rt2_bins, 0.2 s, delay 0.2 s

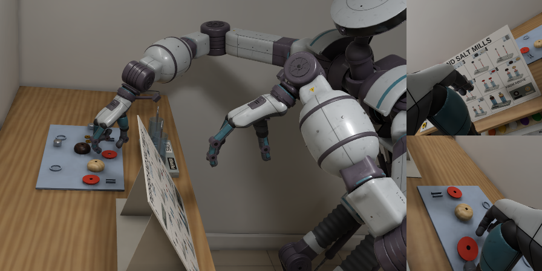R 799 -264 35, 0 0 -100, 89 45 0, 36, tips 23 19 143, 22 98 145, 9 54 93. L 563 211 251, 0 0 -100, -100 0 0, 119, tips 22 14 152, 30 -130 154, 6 -130 154. Base. Camera 1065 1231 809, -33 -85 -42, -94 30 13

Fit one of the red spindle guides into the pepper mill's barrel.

0 128 128 127 128 128 128 182 128 128 128 128 128 127 128 128 128 128 128 128 128 128 128 0 128 128 128 128 128 128 128 128 128 128 128 128
